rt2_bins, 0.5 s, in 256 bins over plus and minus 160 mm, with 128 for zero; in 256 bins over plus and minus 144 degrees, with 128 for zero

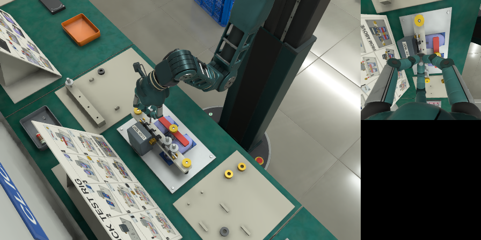R 433 -45 187, 5 -6 -100, -79 61 -8, 6, tips 0 -11 152, 10 6 152, -10 6 152. Base. Camera 732 405 1051, -35 -37 -86, -76 65 3

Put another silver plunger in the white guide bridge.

0 124 138 104 128 128 128 255 128 128 128 128 128 128 128 128 128 128 128 128
